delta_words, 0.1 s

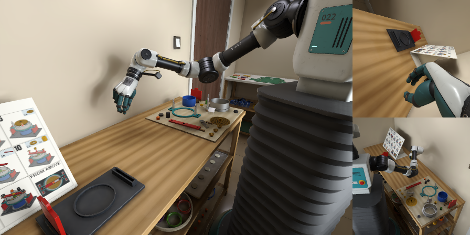R -221 277 689, -27 96 5, -22 -1 -98, 22, tips 15 28 124, 24 65 126, 6 66 125, -10 40 66, -21 39 60. Base. Camera 425, 1 41 91, 100 -2 0

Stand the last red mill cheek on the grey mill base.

R up 1 near 3 close 1t500500500i500500500r500500499l500500500 B483493467
